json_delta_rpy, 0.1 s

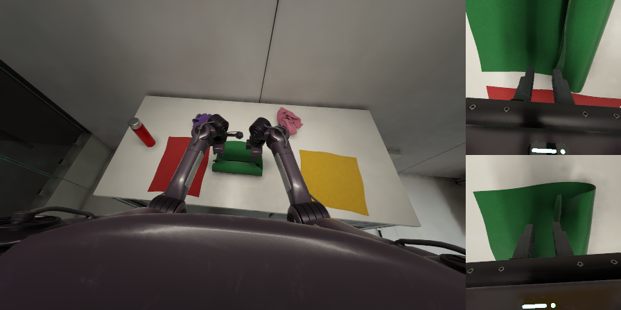R 521 -63 953, 0 0 -100, -100 0 0, 26. L 522 99 953, -1 0 -100, -100 -1 1, 26. Base. Head 5 60. Camera 123 6 1640, 50 4 -87, 9 -100 0

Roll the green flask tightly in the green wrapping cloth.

{"right": {"position": {"x": 3.7, "y": -0.2, "z": 2.7}}, "left": {"position": {"x": 4.3, "y": -0.1, "z": 3.1}}}
